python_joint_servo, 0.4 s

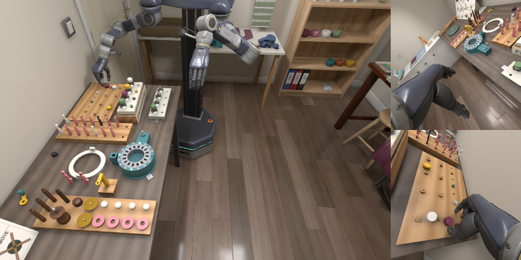R joints 93 66 -90 110 48 -66 34, 444 -404 905, 0 0 -100, 96 -27 0, 26, tips 15 19 125, 15 75 126, 6 44 74, -10 40 66, -22 39 60. L joints 41 82 -56 93 56 -97 38, 559 204 1097, 0 0 -100, -100 0 0, 96, tips 15 12 123, 21 -106 124, 4 -106 125, -13 -107 122, -28 -104 102. Torso joints 565. Base. Camera 1361 421 1629, -67 -18 -72, -27 96 1
right.servo_j([1.620, 1.155, -1.572, 1.912, 0.831, -1.147, 0.589])
right.gripper.move(0.026)
right.move_thumb(0.015, 0.019, 0.125)
right.move_index(0.015, 0.075, 0.126)
right.move_middle(0.006, 0.044, 0.074)
right.move_ring(-0.010, 0.040, 0.066)
right.move_little(-0.022, 0.039, 0.060)
left.servo_j([0.709, 1.434, -0.971, 1.628, 0.977, -1.691, 0.666])
left.gripper.move(0.096)
left.move_thumb(0.015, 0.012, 0.123)
left.move_index(0.021, -0.106, 0.124)
left.move_middle(0.004, -0.106, 0.125)
left.move_ring(-0.013, -0.107, 0.122)
left.move_little(-0.028, -0.104, 0.102)
torso.move(0.565)
base.move(0.000, 0.000, 0.000)

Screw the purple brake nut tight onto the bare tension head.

right.servo_j([1.639, 1.104, -1.623, 1.893, 0.772, -1.105, 0.581])
right.move_thumb(0.015, 0.019, 0.124)
right.move_index(0.015, 0.075, 0.125)
right.move_middle(0.006, 0.044, 0.073)
right.move_little(-0.021, 0.039, 0.060)
